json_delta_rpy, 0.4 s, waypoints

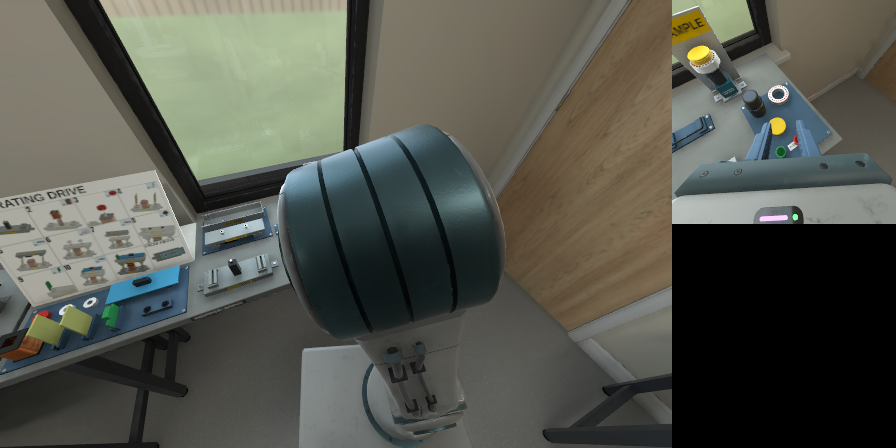R 496 31 935, 70 -14 -70, -20 -98 0, 34. Base. Camera 4 145 1430, 69 -4 -73, -7 -100 0

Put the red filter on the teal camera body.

{"arm": {"position": {"x": -2.3, "y": -29.7, "z": -90.7}, "rotation": {"roll": 1.7, "pitch": 8.3, "yaw": 12.4}}}
